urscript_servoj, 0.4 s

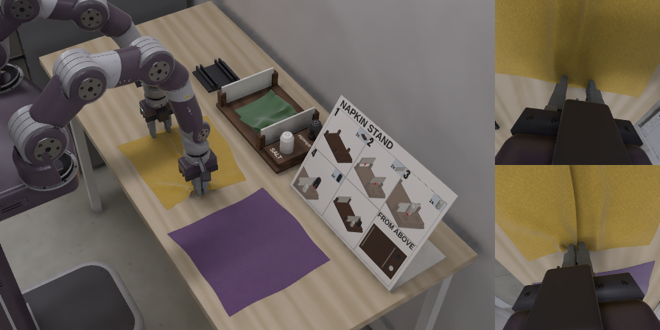R joints -2 48 39 79 -9 14 -77, 437 -186 14, 0 -4 -100, 100 -5 0, 8. L joints -16 44 53 59 -6 24 -71, 449 89 14, 0 5 -100, -100 5 0, 38. Torso joints 789. Base. Camera -108 -1320 1404, 36 59 -72, 85 -52 0
servoj([-0.0318, 0.8366, 0.6815, 1.3826, -0.1586, 0.2458, -1.3366]) # right
rq_move(233) # right
servoj([-0.2774, 0.7665, 0.9329, 1.0308, -0.1108, 0.4256, -1.2452]) # left
rq_move(152) # left
set_torso([0.789])
set_base([0.000, 0.000, 0.0000])

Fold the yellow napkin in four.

servoj([-0.0326, 0.8434, 0.6817, 1.3780, -0.1608, 0.2471, -1.3334]) # right
rq_move(239) # right
servoj([-0.2764, 0.7806, 0.9247, 1.0217, -0.1120, 0.4388, -1.2455]) # left
rq_move(172) # left
